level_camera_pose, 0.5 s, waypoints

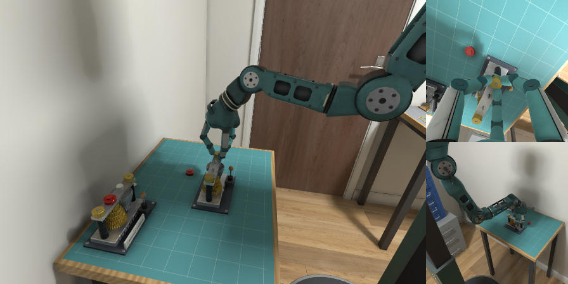R 27 359 617, -6 100 2, 95 6 -30, 17, tips 0 -19 152, 14 8 151, -14 8 151. Base. Camera 461, 1 47 88, 100 -3 0
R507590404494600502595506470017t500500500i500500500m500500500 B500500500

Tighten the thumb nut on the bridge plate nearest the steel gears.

R506589404494600502595507469025t500495500i504502500m496502500 B501500500
